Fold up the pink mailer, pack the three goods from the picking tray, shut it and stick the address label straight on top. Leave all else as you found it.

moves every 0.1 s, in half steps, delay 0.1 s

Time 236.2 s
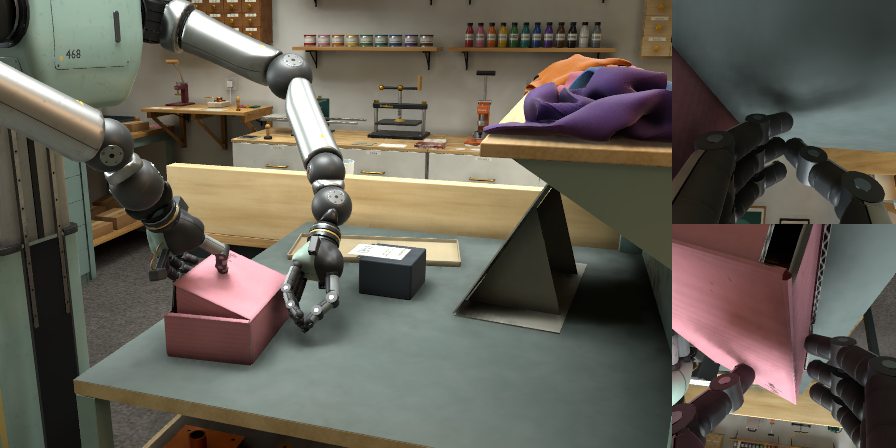C515 R440599531526576560404515523039t500469645i523526646m500526646r477527646e368500455 L486614519481564426597500475000t500509645i523497646m500494647r477496646e473521630

R492526504t500504499i500499500r500499500
R495526504t500501500i500501501m500502501r500501501
R495524504499500502500t500498501i500503501m500504501r500503500
R496522502t500497501i500503501
Rt500497501r500502500
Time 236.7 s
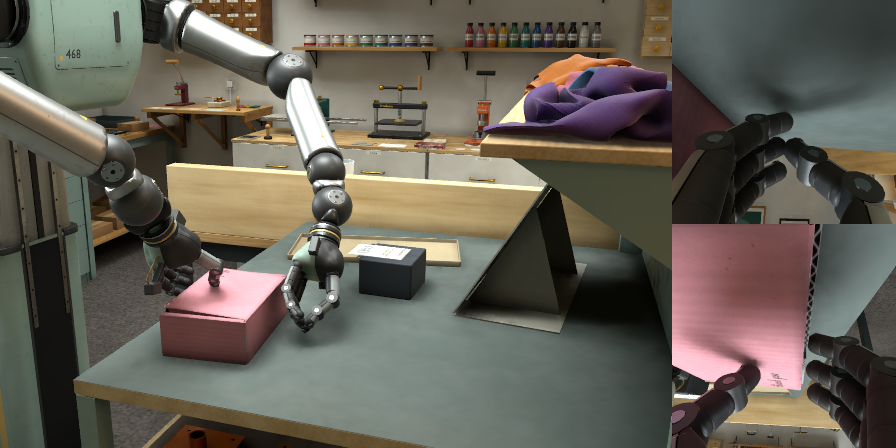C515 R439605531522576561403509524038t500471644i523527646m500527647r477527646e371503456 L486614519481564426597500475000t500509645i523497646m500494647r477496646e473521630

Ri500501500 Lt500497499
Rt500498501
hold
hold
R500480493t500497501e499486497 L506482526500496500500t500499499i500499500m500501499r500499500
R498460482e488470492 L514466551500494500500t500505500i500492501m500494500r500492501e520468552
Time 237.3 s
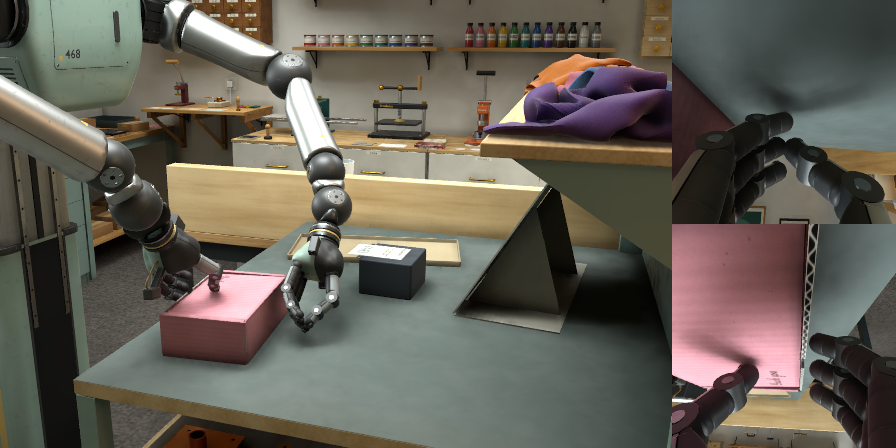C515 R438605530522577560403509524041t500469645i523529647m500528647r477528646e370502456 L486613521482564425597500476000t500509645i523497646m500494647r477496646e473520632

R495448465t500499500 L517450575500494500500t500512500i500484501m500490499r500485501e524454575
R495450448t500501499 L509440586500496500500t500513500i500485500r500484501e519450588
R493452432 L507428599t500511500i500488500m500489500e514444599
R497456430501504503500t500503499i500498500m500498500r500499500 L504422604i500493500m500492500e505438605
R511472449500522514500t500505500i500495500m500495500r500496500 L503424609e495440606
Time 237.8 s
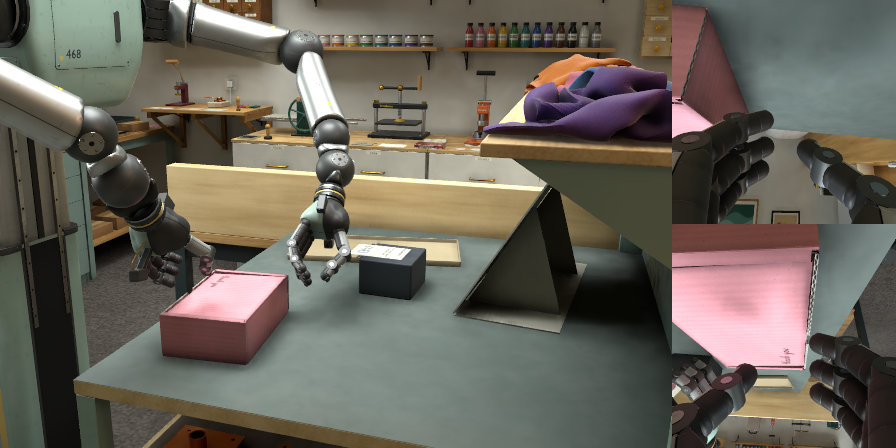C515 R437592516522577560404508525041t500470645i523529647m500528647r477528646e360493453 L490597544485565425598499480023t500522645i523481646m500481647r477480647e478505658

R525488471498542528500 L504426604497496505500e485448604
R531496483495552535500t500505500i500495500m500495500r500496500 L504454578490474522500
R532498485494554537500t500505500i500495500m500495500r500496500 L507484551483448539500
R532498485495554535500t500505500i500495500m500495500r500496500 L507500536479436549500
R531498483496554534500t500505500i500495500m500495500r500496500 L507498532478434550500
